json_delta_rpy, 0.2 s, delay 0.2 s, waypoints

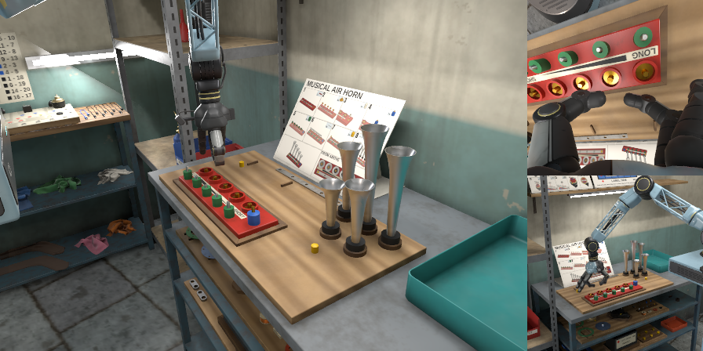R 647 366 91, -3 -11 -99, 31 94 -12, 27, tips 0 -27 158, 30 122 159, 0 24 160, -30 121 160. Base. Camera 210 -593 523, 48 77 -42, 84 -54 -4

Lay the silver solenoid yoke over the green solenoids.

{"arm": {"position": {"x": 51.8, "y": -42.5, "z": -0.7}, "rotation": {"roll": 2.7, "pitch": -0.7, "yaw": 28.5}, "grip": 0.19, "thumb": {"thumb_x": 0.0, "thumb_y": 0.2, "thumb_z": 0.1}, "index": {"index_x": 0.0, "index_y": 3.0, "index_z": -2.0}, "middle": {"middle_x": 0.0, "middle_y": -0.1, "middle_z": -0.1}, "ring": {"ring_x": 0.0, "ring_y": 1.9, "ring_z": -1.6}}, "base": {"forward": -0.3, "left": 0.0, "turn_left": 0.0}}
